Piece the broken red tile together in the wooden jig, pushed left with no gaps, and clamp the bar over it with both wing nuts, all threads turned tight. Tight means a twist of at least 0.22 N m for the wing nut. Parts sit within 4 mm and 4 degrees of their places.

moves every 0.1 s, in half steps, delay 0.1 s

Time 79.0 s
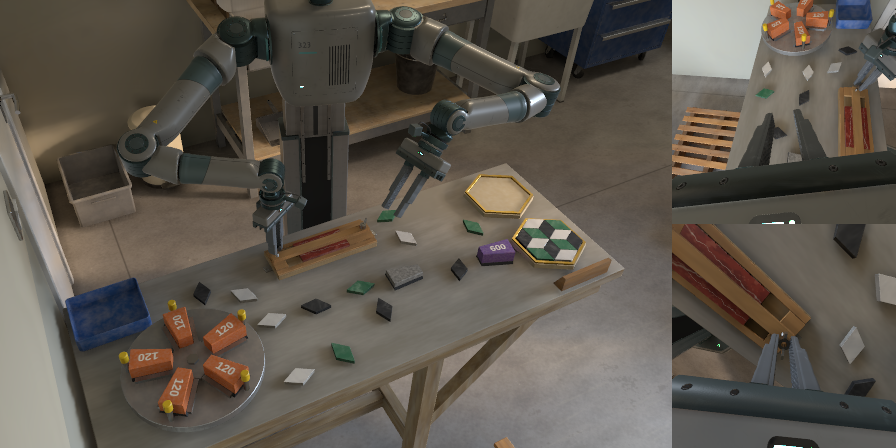C542 R465831587500600500452500412018e381752596 L541771561451576458435499576032e641733640

hold
R499498503500500500500
hold
hold
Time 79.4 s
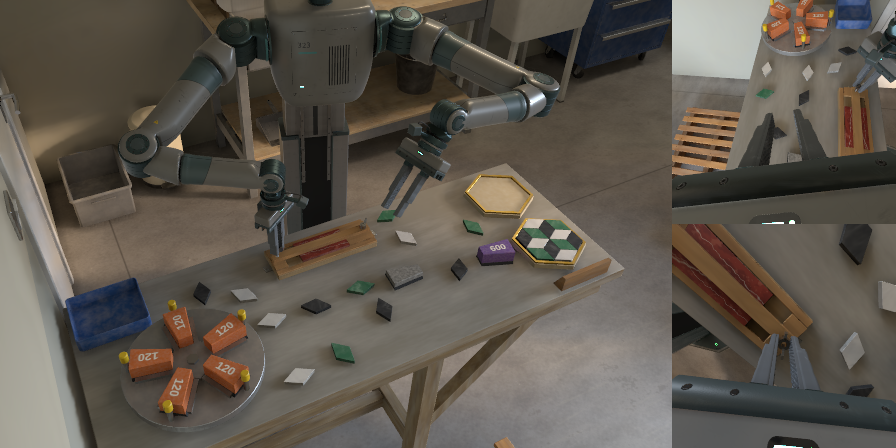C542 R466832587500600500455500411018e382752596 L541771562451576458435499576032e641733640

R498504501
R498510501
R498514501
R498514501
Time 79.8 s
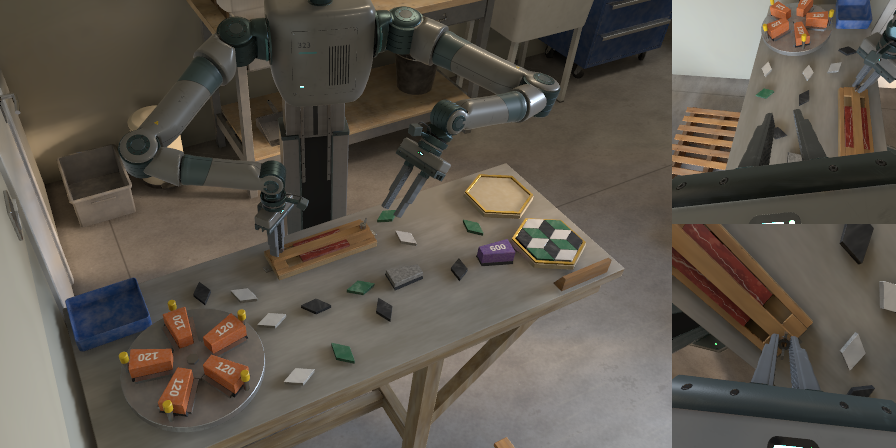C542 R466833587500600500454500411018e382753596 L541771561451576458435499576032e641733640

R499512503
R499510503
R501508502
R501506502500502500500
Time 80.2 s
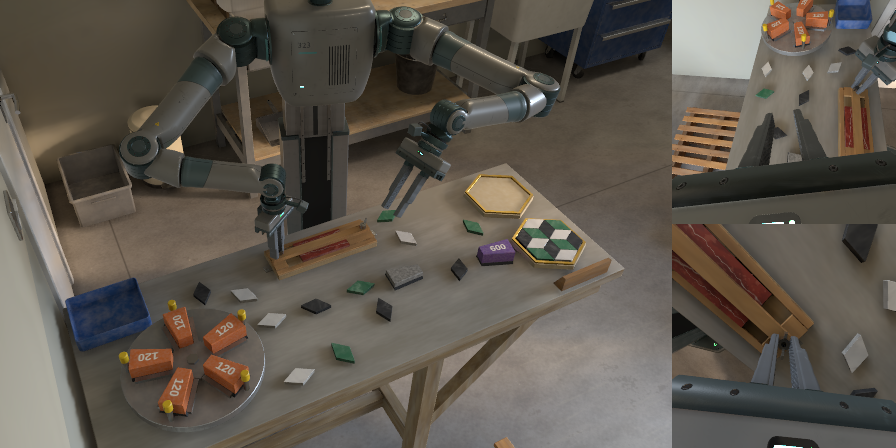C542 R465835587500600500454500411018e382754596 L541771561451576458435499576032e641733640

R501502502500522500500
R501502502500546500500
R501502502500574500500
R501502502500596500500
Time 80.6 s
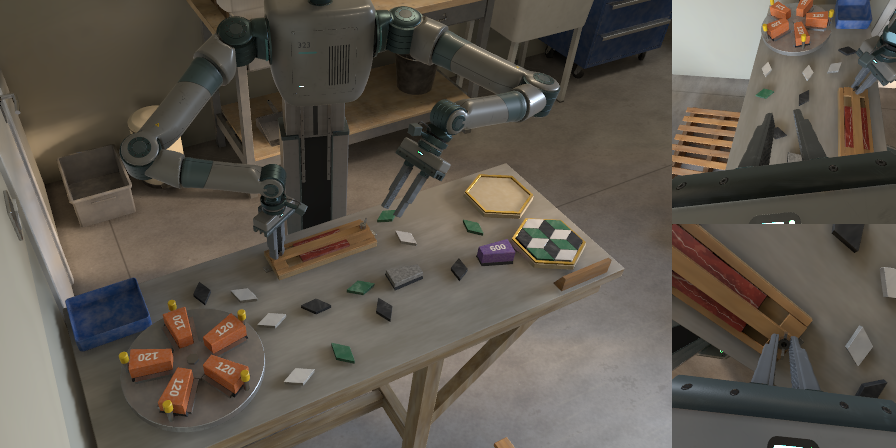C542 R465835587500600500440500420018e382755597 L541771562451576458435499576032e641733640

R500502500500610500500e503526512
R500502500500614500500
R498502501500610500500
R498502501500600500500
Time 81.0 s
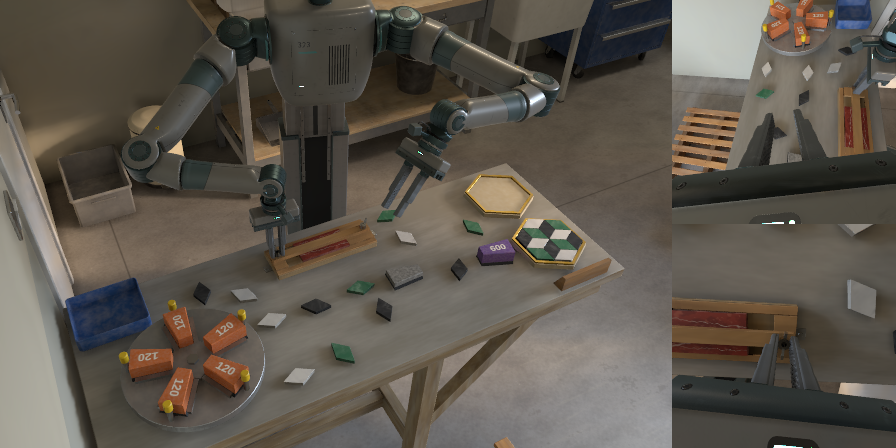C542 R465835587500600500404500472018e382759599 L541771562451576458435499576032e641733640

R498502501500568500500
R500502500500536500500
hold
hold
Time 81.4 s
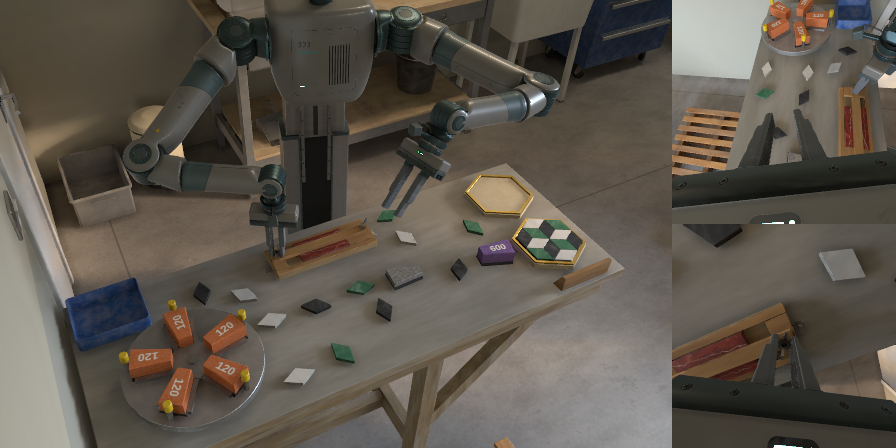C542 R465835587500600500400500509018e382763601 L541771562451576458435499576032e641733640

hold
R500498500
hold
hold
hold
R499498503
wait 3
R501498502500500500534
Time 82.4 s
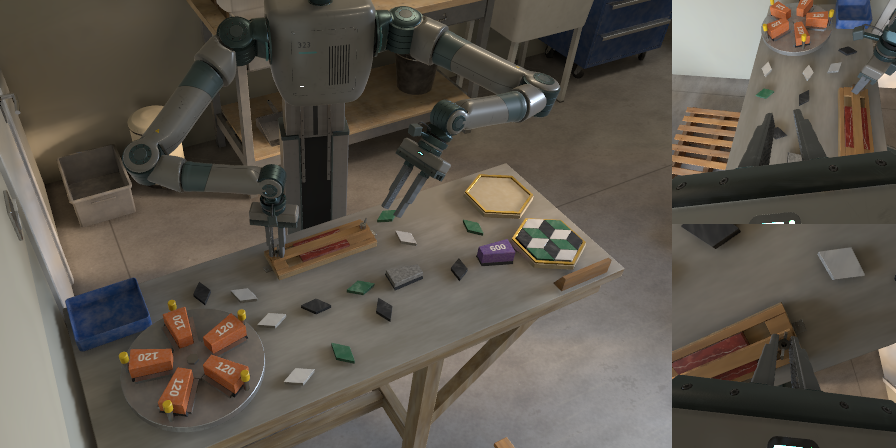C542 R465835587500600500400500510018e382763601 L541771561451576458435499576032e641733640

hold
hold
hold
hold
R512494515500494500500
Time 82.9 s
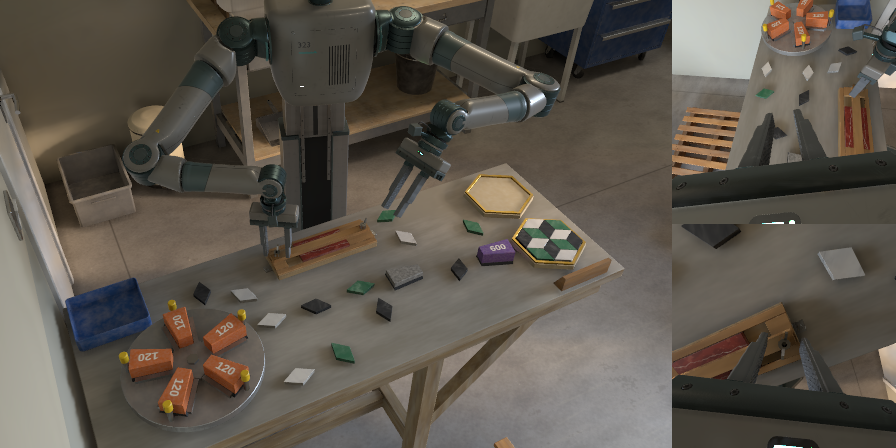C542 R466835587500600500400500510052e382763601 L541771561451576458435499576032e641733640

R532486537498486501500
R549484543498480501500
R554488534500476500500
R549494511500476500500
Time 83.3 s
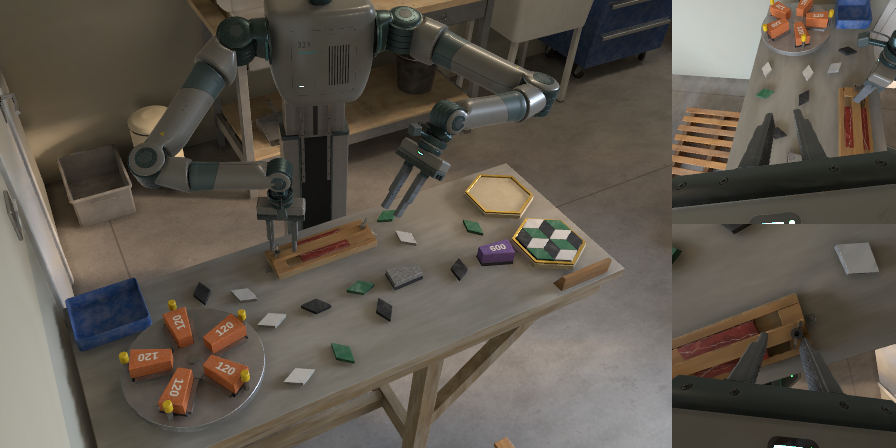C542 R470834591500600500400500503052e385764599 L541771561451576458435499576032e641733640

R542496488500474500500
R530498467500474500500
R516498448500474500500
R497498448499476498500
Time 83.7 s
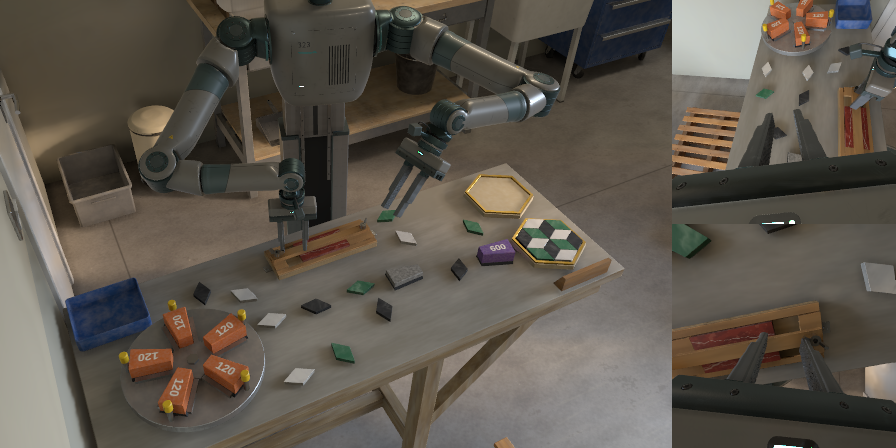C542 R478833590499600500401499486052e393765595 L541771562451576458435499576032e641733640

R476498460499476498500
R461500488500474500500
R454500508500474500500
R455498533498474501500
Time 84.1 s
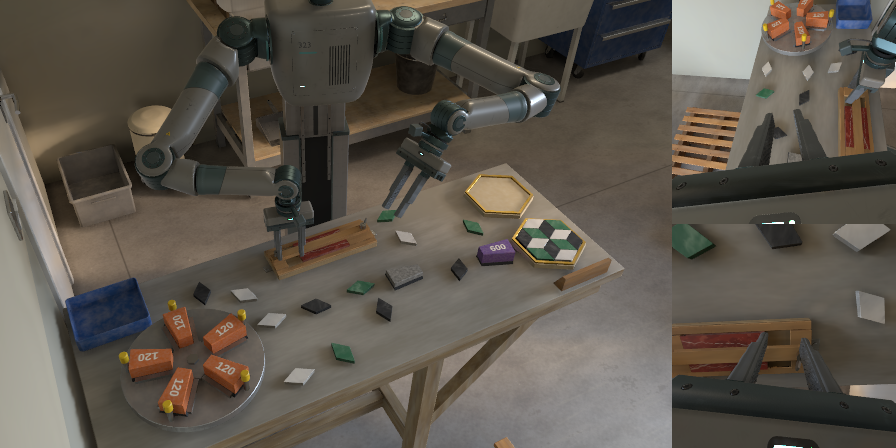C542 R475833584500600501404500471051e391762595 L541771561451576458435499576032e641733640

R456500558500476500500e461490520
R475500572500476500500
R497500568502476499500
R517498549500476500500
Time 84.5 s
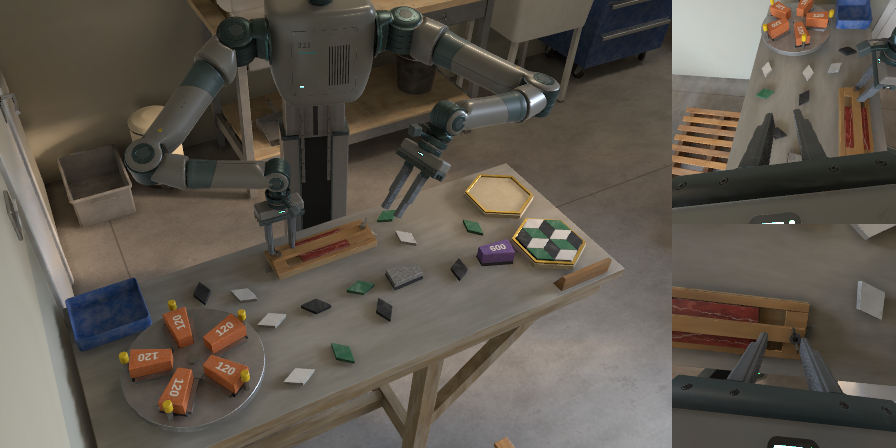C542 R468833592500600499410499457053e384760598 L541771561451576458435499576032e641733640

R537498535502474499500
R544500508503474501500
R549498478502474499500
R538498459500476500500
